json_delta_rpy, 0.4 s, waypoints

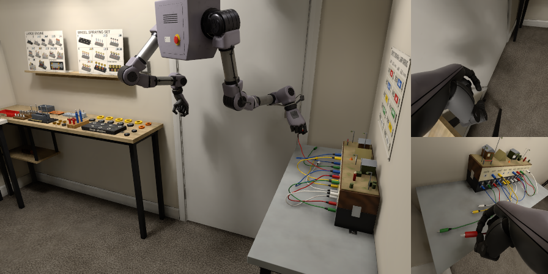R 461 -338 105, 32 7 -94, -42 -88 -21, 0, tips 14 38 108, 21 52 110, 5 45 63, -12 43 56, -28 40 51. L 89 279 137, -48 3 -88, -88 2 48, 11, tips 15 -28 108, 22 -64 110, 5 -44 74, -11 -40 66, -27 -38 59. Base. Camera -794 -1212 646, 55 76 -35, 80 -60 -3

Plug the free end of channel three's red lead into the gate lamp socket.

{"right": {"position": {"x": 0.1, "y": -0.1, "z": 0.0}, "thumb": {"thumb_x": 1.8, "thumb_y": 3.9, "thumb_z": -1.3}, "index": {"index_x": 0.0, "index_y": -5.1, "index_z": -3.0}, "middle": {"middle_x": 0.0, "middle_y": -0.5, "middle_z": 0.1}, "ring": {"ring_x": 0.0, "ring_y": -1.0, "ring_z": 1.0}, "little": {"little_x": 0.4, "little_y": -0.8, "little_z": 0.6}}, "left": {"position": {"x": -0.1, "y": 0.3, "z": -0.1}, "thumb": {"thumb_x": -0.7, "thumb_y": 0.3, "thumb_z": -0.4}, "index": {"index_x": 0.1, "index_y": 0.2, "index_z": 0.0}, "middle": {"middle_x": 0.0, "middle_y": 0.1, "middle_z": -0.5}, "ring": {"ring_x": -0.3, "ring_y": -0.6, "ring_z": -0.7}, "little": {"little_x": -0.1, "little_y": -0.2, "little_z": -0.1}}, "base": {"forward": 8.5, "left": -12.7, "turn_left": -5.1}}
